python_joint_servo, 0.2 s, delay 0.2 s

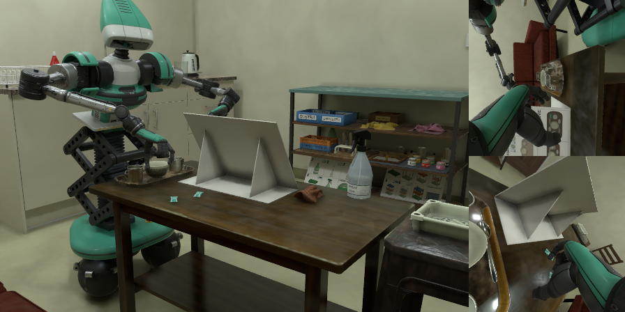R joints 102 66 -104 106 63 -30 12, 602 -227 715, 20 -7 -98, 77 63 12, 45, tips 15 4 126, 15 84 118, 6 44 75, -10 40 66, -21 39 59. L joints 58 66 -49 107 116 -58 -119, 529 166 761, 56 -37 -74, 56 83 0, 70, tips 15 -4 125, 24 -89 126, 6 -89 126, -10 -40 66, -22 -39 59. Torso joints 120. Base. Camera 1784 -1238 1092, -62 75 -22, 77 63 0
right.servo_j([1.786, 1.149, -1.823, 1.850, 1.095, -0.523, 0.217])
right.gripper.move(0.045)
right.move_thumb(0.015, 0.004, 0.126)
right.move_index(0.015, 0.084, 0.118)
right.move_middle(0.006, 0.044, 0.075)
right.move_ring(-0.010, 0.040, 0.066)
right.move_little(-0.021, 0.039, 0.059)
left.servo_j([1.017, 1.151, -0.858, 1.863, 2.032, -1.008, -2.072])
left.gripper.move(0.070)
left.move_thumb(0.015, -0.004, 0.125)
left.move_index(0.024, -0.089, 0.126)
left.move_middle(0.006, -0.089, 0.126)
left.move_ring(-0.010, -0.040, 0.066)
left.move_little(-0.022, -0.039, 0.059)
torso.move(0.120)
base.move(0.000, 0.000, 0.000)

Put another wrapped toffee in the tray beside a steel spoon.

right.servo_j([1.765, 1.000, -1.822, 1.544, 1.455, -0.495, -0.181])
right.gripper.move(0.033)
right.move_thumb(0.015, 0.014, 0.111)
right.move_index(0.016, 0.075, 0.108)
right.move_middle(0.006, 0.043, 0.075)
left.move_index(0.024, -0.090, 0.126)
left.move_ring(-0.010, -0.040, 0.065)
left.move_little(-0.021, -0.039, 0.059)
